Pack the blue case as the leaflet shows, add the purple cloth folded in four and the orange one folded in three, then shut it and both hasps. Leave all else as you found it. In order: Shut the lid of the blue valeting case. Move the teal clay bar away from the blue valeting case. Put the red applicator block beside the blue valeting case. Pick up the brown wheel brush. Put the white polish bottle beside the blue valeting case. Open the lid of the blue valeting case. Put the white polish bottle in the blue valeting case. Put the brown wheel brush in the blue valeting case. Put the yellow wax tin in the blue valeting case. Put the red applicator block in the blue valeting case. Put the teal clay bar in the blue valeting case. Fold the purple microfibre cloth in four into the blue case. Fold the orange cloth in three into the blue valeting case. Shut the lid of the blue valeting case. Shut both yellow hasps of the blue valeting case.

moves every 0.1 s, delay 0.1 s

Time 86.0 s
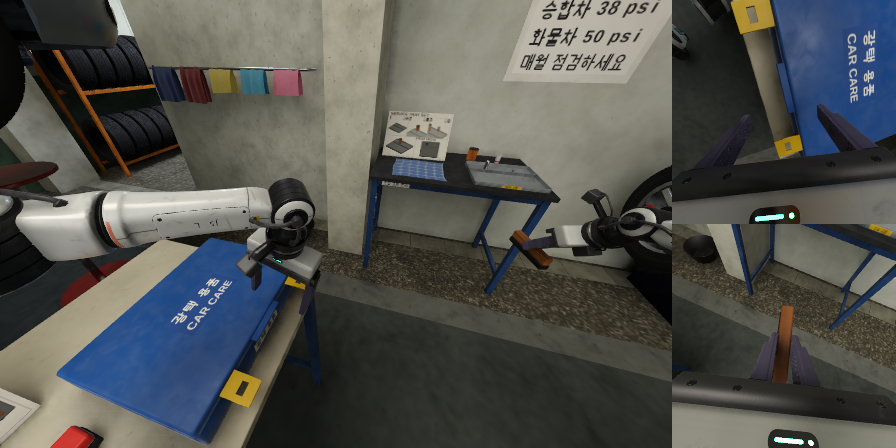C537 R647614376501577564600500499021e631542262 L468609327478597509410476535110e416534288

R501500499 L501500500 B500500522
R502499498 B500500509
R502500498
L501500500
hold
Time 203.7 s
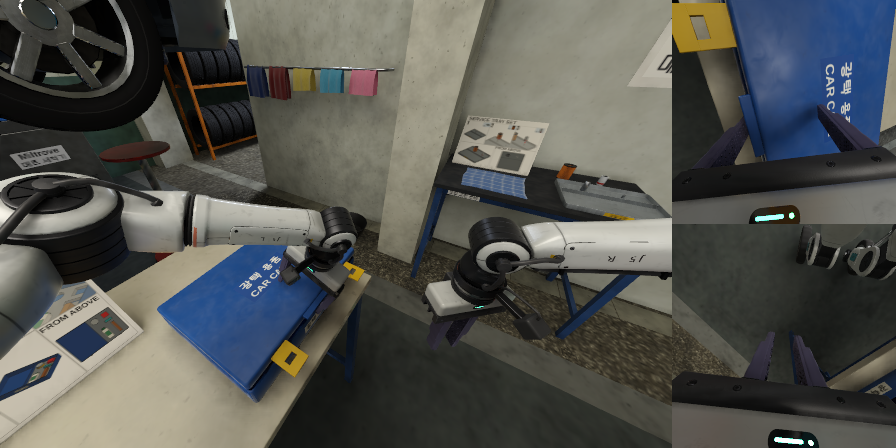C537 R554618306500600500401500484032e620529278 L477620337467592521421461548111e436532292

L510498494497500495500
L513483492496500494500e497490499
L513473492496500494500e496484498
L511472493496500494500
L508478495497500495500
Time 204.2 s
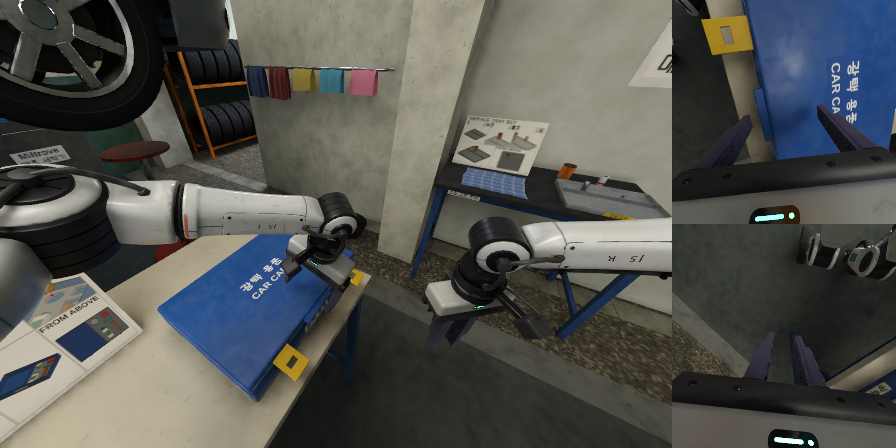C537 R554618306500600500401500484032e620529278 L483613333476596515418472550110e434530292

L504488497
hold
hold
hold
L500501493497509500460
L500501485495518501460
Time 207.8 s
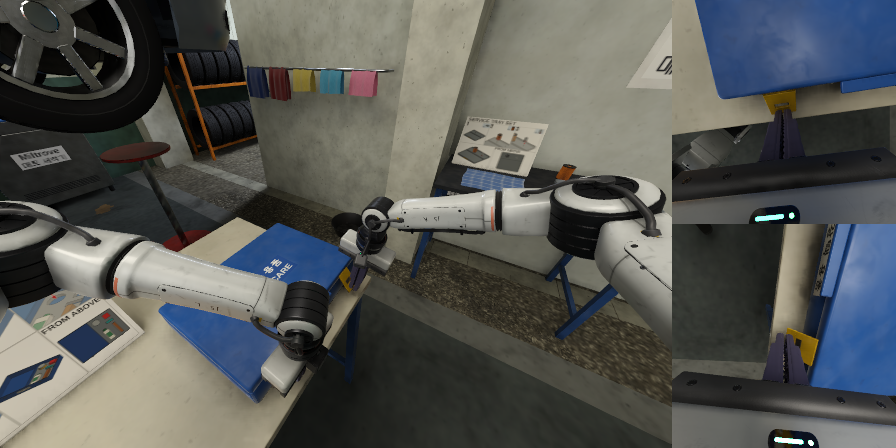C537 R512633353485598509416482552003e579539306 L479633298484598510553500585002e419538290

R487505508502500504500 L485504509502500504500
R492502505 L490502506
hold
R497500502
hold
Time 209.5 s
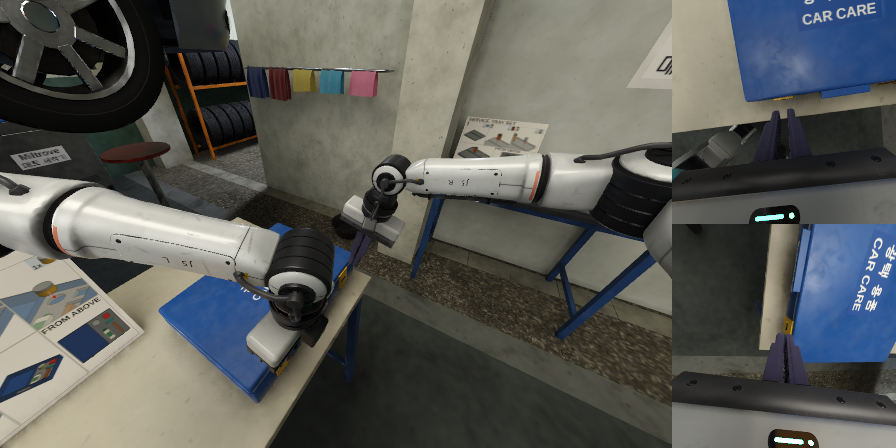C537 R511606354479597513418475551003e586528303 L478606299480597513552499585023e418524288

R500480500500500499540e498487498 L500480501500500501540
R500490500500500500540 L500490501500500501528
R500497500500500500537 L500497500
hold
hold
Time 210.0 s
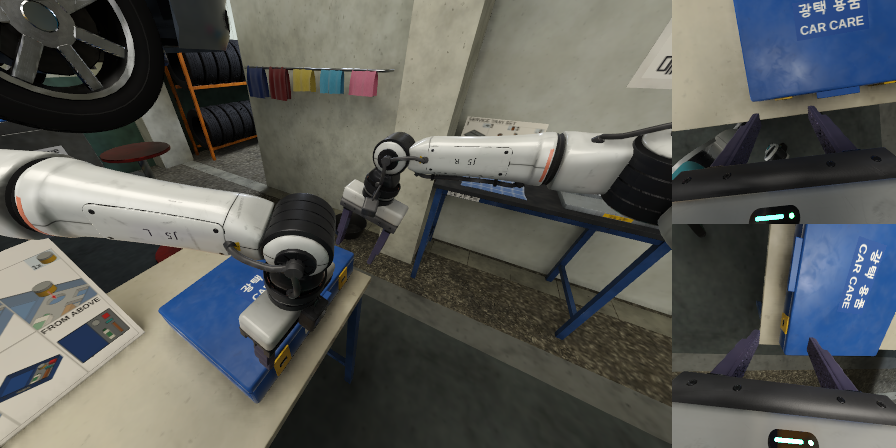C537 R512598354480597513417476551080e586523302 L478598299479597513552500585080e418519286

hold
hold
hold
hold
hold
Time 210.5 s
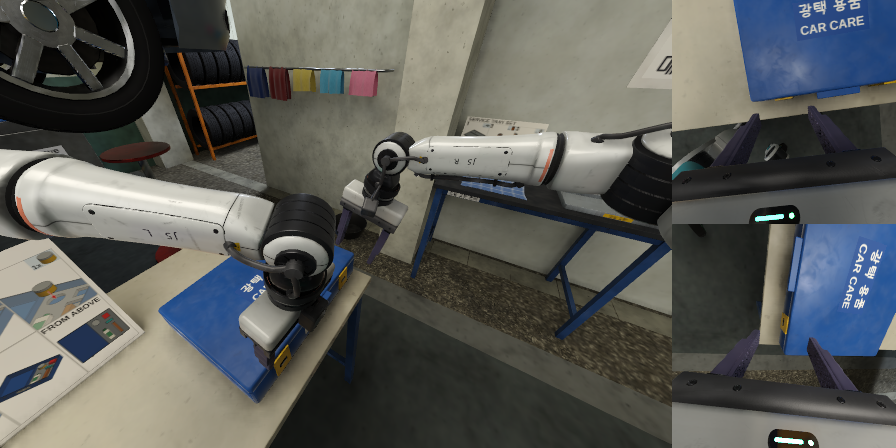C537 R512598354480597513417476551080e586523302 L478598299479597513552500585080e418519286

hold
hold
hold
hold
hold
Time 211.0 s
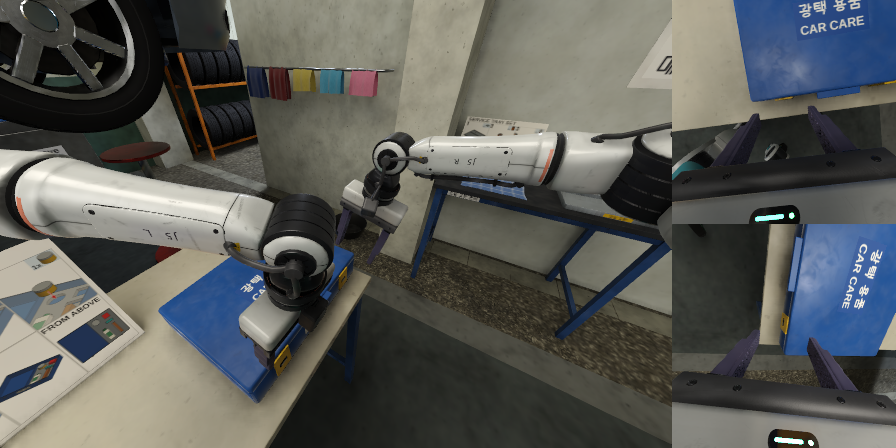C537 R512598354480597513417476551080e586523302 L478598299479597513552500585080e418519286

done
